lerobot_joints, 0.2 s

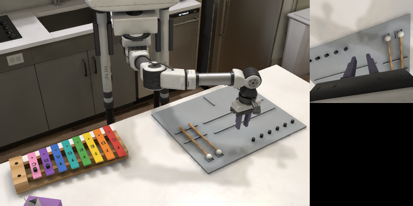R joints 0 103 -90 81 -78 92 64, 680 383 112, 1 -2 -100, 30 -95 2, 30. Torso joints 639. Base. Camera 1745 -129 1041, -80 11 -59, 14 99 0
{"j1.pos": -0.2, "j2.pos": 102.7, "j3.pos": -90.4, "j4.pos": 81.2, "j5.pos": -78.0, "j6.pos": 92.4, "j7.pos": 64.2, "grip.pos": 27, "t1.pos": 639.0, "forward.pos": 0.0, "left.pos": 0.0, "turn_left.pos": 0.0}

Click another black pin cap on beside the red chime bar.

{"j1.pos": -8.0, "j2.pos": 101.8, "j3.pos": -92.0, "j4.pos": 73.4, "j5.pos": -78.9, "j6.pos": 92.1, "j7.pos": 64.1, "grip.pos": 27, "t1.pos": 639.0, "forward.pos": -0.1, "left.pos": 0.0, "turn_left.pos": 0.0}
